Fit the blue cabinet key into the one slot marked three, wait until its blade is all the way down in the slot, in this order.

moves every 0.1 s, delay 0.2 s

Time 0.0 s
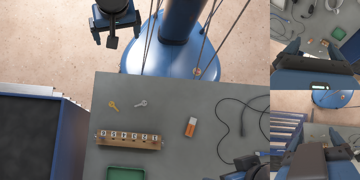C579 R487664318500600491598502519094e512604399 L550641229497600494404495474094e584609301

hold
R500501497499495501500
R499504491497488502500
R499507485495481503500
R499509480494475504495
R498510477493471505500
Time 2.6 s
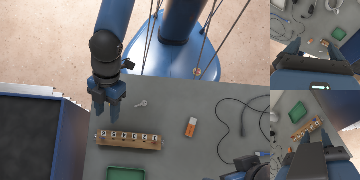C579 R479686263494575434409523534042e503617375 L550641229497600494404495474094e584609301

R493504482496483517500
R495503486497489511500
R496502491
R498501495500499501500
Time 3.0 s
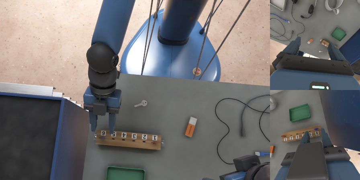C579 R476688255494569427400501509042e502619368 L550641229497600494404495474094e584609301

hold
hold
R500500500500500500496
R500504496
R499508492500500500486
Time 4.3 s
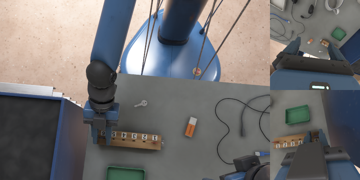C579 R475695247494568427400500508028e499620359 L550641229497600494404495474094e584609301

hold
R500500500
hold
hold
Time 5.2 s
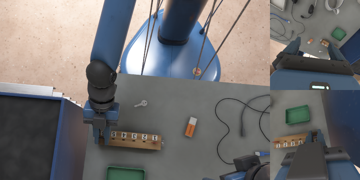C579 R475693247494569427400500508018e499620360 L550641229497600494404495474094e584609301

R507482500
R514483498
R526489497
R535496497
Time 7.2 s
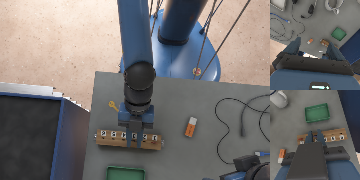C579 R499692245494568427400500508018e495620362 L550641229497600494404495474094e584609301

R500506501
R500503501
hold
hold
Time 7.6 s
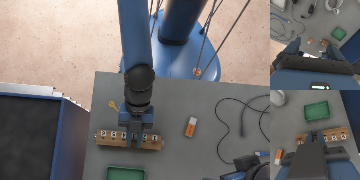C579 R499695245494568427400500508018e495620360 L550641229497600494404495474094e584609301

R500501500501500500515
R500501500501500500514
hold
hold
hold
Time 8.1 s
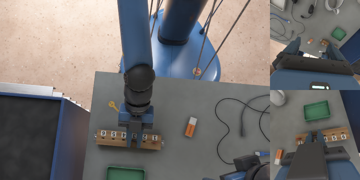C579 R499695245494568427400500508018e495620360 L550641229497600494404495474094e584609301

hold
R500496503500500500503
R501490507
R501482513500500500520
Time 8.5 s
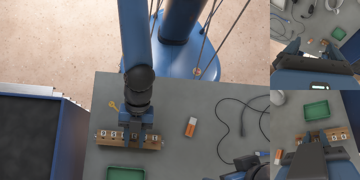C579 R499695245494568427400500508032e495620360 L550641229497600494404495474094e584609301

R502473519
R502469522500500500524
R502470521
R502475517
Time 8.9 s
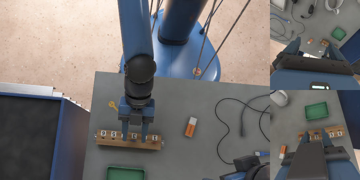C579 R499687251494569427400500508051e494619368 L550641229497600494404495474094e584609301

R501482512
R500490506
R500497503
hold
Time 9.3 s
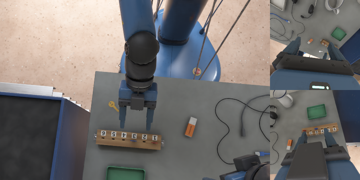C579 R500676259494569427400500508060e492616378 L550641229497600494404495474094e584609301

hold
hold
hold
hold
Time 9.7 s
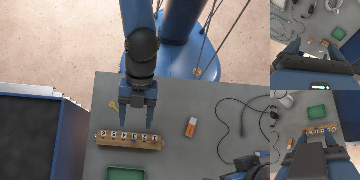C579 R500676259494569427400500508060e492616378 L550641229497600494404495474094e584609301

hold
hold
hold
hold
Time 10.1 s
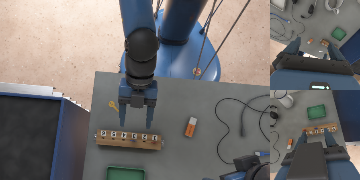C579 R500676259494568427400500508060e492616378 L550641229497600494404495474094e584609301

R500499500
hold
hold
R500500500
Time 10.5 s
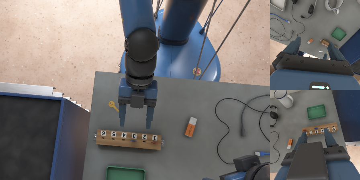C579 R500676259494568427400500508060e492616378 L550641229497600494404495474094e584609301

hold
hold
hold
hold
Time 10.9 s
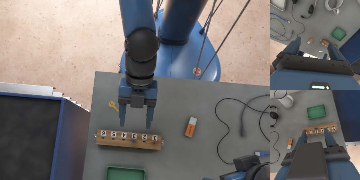C579 R500676259494568427400500508060e492616378 L550641229497600494404495474094e584609301

done
